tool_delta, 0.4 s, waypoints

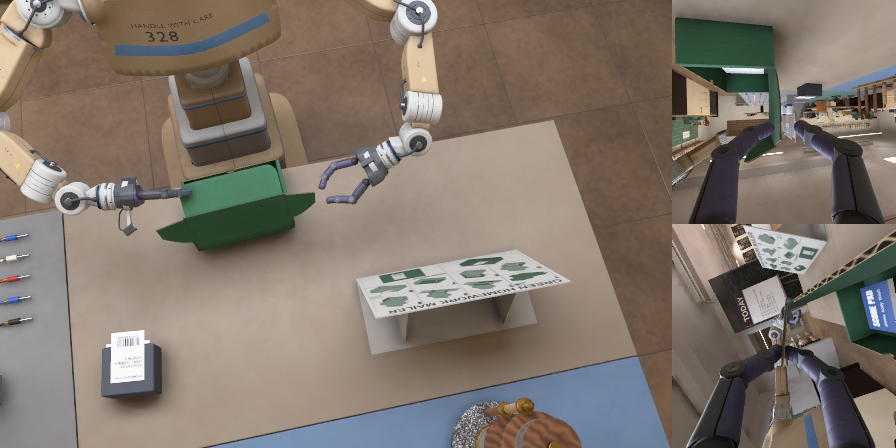R -319 1284 517, 99 7 9, -10 91 39, 0, tips 0 -8 147, 0 5 146. L -4 1355 550, -83 38 -40, 44 0 -90, 22, tips 0 20 146, 0 -19 147. Base. Camera 1545, 1 94 33, 100 -1 0

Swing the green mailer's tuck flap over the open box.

R509524501505493463500t500524486i500469480 L500500500500500500501t500499500i500500500 B500500500
